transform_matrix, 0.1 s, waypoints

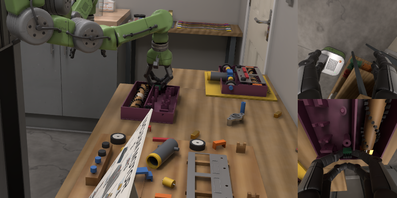R 440 212 45, 0 25 -97, -100 6 2, 16, tips 18 -15 145, 18 16 146, -18 4 142, -18 -6 142. L 90 529 57, 0 0 -100, 92 39 0, 126, tips 18 74 147, 18 -74 147, -18 -74 147, -18 74 147. Base. Camera 518 -1261 524, -7 93 -35, 99 9 4
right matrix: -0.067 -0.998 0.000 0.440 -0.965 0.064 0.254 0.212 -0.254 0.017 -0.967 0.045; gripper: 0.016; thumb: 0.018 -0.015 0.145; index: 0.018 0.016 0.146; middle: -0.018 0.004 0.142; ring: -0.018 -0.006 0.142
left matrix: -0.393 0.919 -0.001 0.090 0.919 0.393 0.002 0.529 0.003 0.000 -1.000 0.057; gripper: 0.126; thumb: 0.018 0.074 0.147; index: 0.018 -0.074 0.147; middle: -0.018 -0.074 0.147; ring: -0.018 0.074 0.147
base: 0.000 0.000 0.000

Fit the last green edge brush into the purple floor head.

right matrix: -0.069 -0.998 0.006 0.440 -0.963 0.068 0.262 0.212 -0.262 0.012 -0.965 0.044; gripper: 0.009; middle: -0.018 0.004 0.141; ring: -0.018 -0.005 0.141
left matrix: -0.393 0.919 0.001 0.090 0.919 0.393 0.008 0.529 0.007 0.004 -1.000 0.057
